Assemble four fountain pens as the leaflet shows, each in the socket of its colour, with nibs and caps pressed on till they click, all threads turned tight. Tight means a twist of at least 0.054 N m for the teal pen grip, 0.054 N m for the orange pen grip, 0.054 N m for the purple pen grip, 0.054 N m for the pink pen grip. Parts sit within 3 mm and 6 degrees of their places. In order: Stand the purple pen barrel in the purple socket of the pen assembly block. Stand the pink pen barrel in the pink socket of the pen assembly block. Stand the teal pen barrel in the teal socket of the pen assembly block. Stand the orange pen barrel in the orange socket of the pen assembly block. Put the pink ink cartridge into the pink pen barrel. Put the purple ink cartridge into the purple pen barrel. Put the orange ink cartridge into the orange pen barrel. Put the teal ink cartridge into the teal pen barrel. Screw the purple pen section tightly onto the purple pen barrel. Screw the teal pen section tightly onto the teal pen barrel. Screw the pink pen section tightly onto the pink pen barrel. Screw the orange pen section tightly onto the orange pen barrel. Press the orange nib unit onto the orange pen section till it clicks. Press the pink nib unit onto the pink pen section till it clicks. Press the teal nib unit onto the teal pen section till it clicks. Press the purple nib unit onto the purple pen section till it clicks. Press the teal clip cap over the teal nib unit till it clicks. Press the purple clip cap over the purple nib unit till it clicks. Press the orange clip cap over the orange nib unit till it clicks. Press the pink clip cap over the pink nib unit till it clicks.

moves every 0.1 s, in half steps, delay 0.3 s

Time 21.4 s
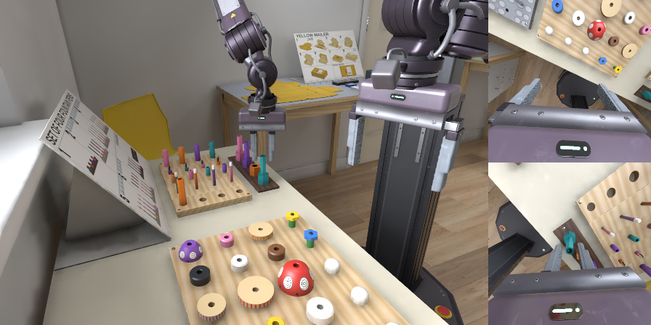C525 R511589437500600500401500514030e484471489 L554560352500600500431500573110e625520403

R409482446e491484458
R407490445e494494453
R407496445e498502446
R407504445e503506438
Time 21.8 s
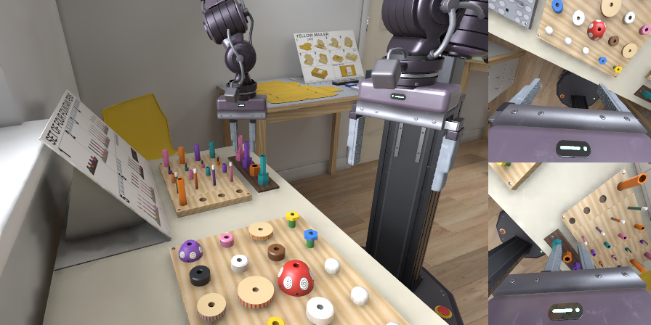C525 R497580429500600499401500514030e482466487 L554560352500600500431500573110e625520403

R414518449e508516427
R425536454
R445548466
R475550487
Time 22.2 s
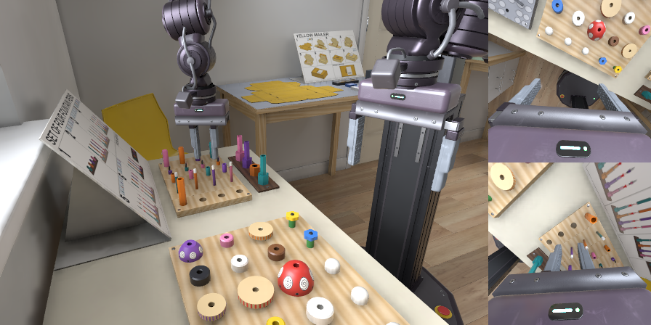C525 R475580417501600500401501514030e482465476 L554560352500600500431500573110e626520403

R496540499
R503520505
R503504503
hold
